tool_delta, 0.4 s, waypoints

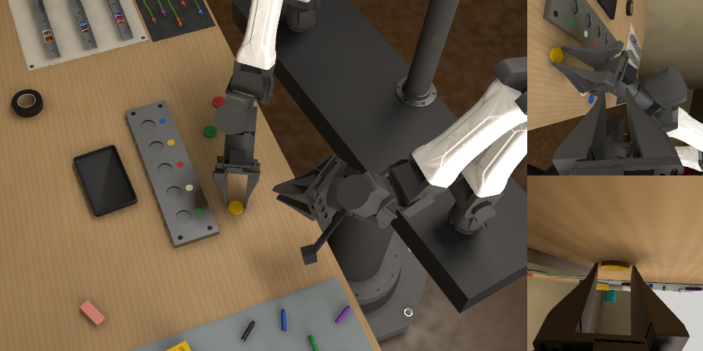R -20 1218 747, -6 65 -76, 100 1 -7, 36. L 61 1073 676, -75 34 58, -33 -94 12, 22. Camera 1231, 2 83 55, 100 -3 0

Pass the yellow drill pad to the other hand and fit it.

R497501501500499500492 L500500500500500500500
